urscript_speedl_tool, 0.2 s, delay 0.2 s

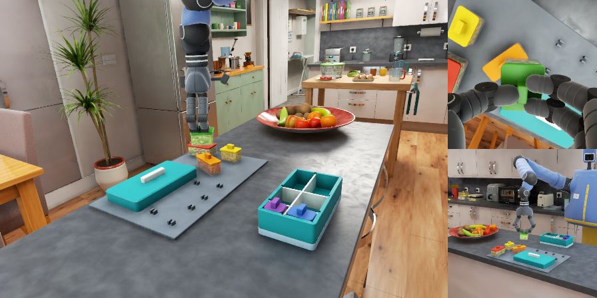R -77 233 818, -2 100 1, -8 0 -100, 5, tips 0 -15 158, 15 13 159, -15 13 160. Base. Camera 387, -2 34 94, 100 6 0

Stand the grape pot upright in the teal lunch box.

speedl(in_tool([0.164, 0.237, -0.006, 0.00, 0.02, -0.86]), a=5)
rq_move(255)
set_thumb([0.000, 0.000, 0.000])
set_index([0.000, 0.000, 0.000])
set_middle([0.000, 0.000, 0.000])
set_base([0.000, 0.000, 0.00])
